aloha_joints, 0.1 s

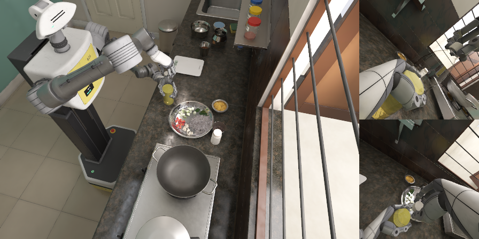R joints 124 13 -94 115 82 -80 137, 454 195 249, -1 0 -100, 99 -15 -1, 21, tips 16 34 135, 28 70 134, 7 72 134, -11 57 130. L joints -17 36 -20 135 39 -19 77, 464 163 114, 26 -96 -9, -96 -26 2, 38, tips 15 -28 132, 25 -98 138, 6 -68 136, -12 -82 131. Torso joints 743. Camera 731 -633 1094, -13 54 -83, 97 24 1
[-0.292, 0.621, -0.345, 2.364, 0.675, -0.326, 1.337, 0.37, 0.015, -0.028, 0.132, 0.025, -0.098, 0.138, 0.006, -0.068, 0.136, -0.012, -0.082, 0.131, 2.168, 0.224, -1.641, 2.015, 1.427, -1.392, 2.397, 0.20, 0.016, 0.034, 0.135, 0.028, 0.070, 0.134, 0.007, 0.072, 0.134, -0.011, 0.057, 0.130, 0.743]

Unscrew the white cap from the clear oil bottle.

[-0.292, 0.630, -0.350, 2.356, 0.675, -0.310, 1.321, 0.22, 0.016, -0.051, 0.126, 0.026, -0.089, 0.139, 0.006, -0.061, 0.134, -0.012, -0.080, 0.131, 2.169, 0.223, -1.645, 2.015, 1.420, -1.393, 2.397, 0.51, 0.012, 0.011, 0.132, 0.028, 0.083, 0.133, 0.007, 0.085, 0.132, -0.011, 0.072, 0.131, 0.743]
